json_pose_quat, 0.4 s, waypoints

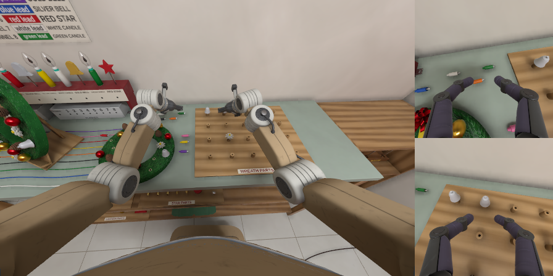R 647 -105 98, 68 13 -72, 18 -98 -1, 38, tips 0 -27 146, 0 28 147. L 661 173 97, 69 -7 -72, -10 -100 0, 38, tips 0 28 146, 0 -27 146. Base. Head 0 50. Camera 103 0 541, 64 0 -77, 0 -100 0
{"right": {"position": [0.647, -0.105, 0.098], "rotation": [0.036, -0.924, -0.082, -0.372], "gripper": 0.038, "thumb": [0.000, -0.027, 0.146], "index": [0.000, 0.028, 0.147]}, "left": {"position": [0.661, 0.173, 0.097], "rotation": [0.018, 0.926, -0.045, 0.374], "gripper": 0.038, "thumb": [0.000, 0.028, 0.146], "index": [0.000, -0.027, 0.146]}, "base": [0.000, 0.000, 0.000], "head": [-0.001, 0.874]}

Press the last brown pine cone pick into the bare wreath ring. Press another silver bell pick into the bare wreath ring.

{"right": {"position": [0.647, -0.107, 0.098], "rotation": [0.037, -0.924, -0.081, -0.373], "thumb": [0.000, -0.028, 0.146], "index": [0.000, 0.027, 0.147]}, "left": {"position": [0.660, 0.172, 0.098], "rotation": [0.017, 0.926, -0.045, 0.375], "thumb": [0.000, 0.027, 0.146], "index": [0.000, -0.027, 0.147]}, "base": [0.008, -0.060, -0.166]}
